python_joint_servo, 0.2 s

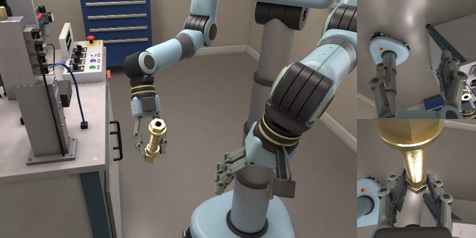R joints 11 -3 82 25 -69 -59, 521 -123 962, 39 43 -81, 81 -59 7, 36. L joints 46 -2 49 15 -95 -148, 601 161 1050, -2 -27 -96, 50 -84 23, 80. Torso joints 692. Camera 1023 301 1471, -70 -48 -53, -56 83 0
right.servo_j([0.189, -0.045, 1.431, 0.436, -1.213, -1.034])
right.gripper.move(0.036)
left.servo_j([0.796, -0.031, 0.855, 0.256, -1.662, -2.581])
left.gripper.move(0.080)
torso.move(0.692)

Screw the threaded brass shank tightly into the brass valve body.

right.servo_j([0.068, 0.012, 1.557, 0.444, -1.110, -0.900])
right.gripper.move(0.000)
left.servo_j([0.783, 0.005, 0.852, 0.255, -1.636, -2.579])
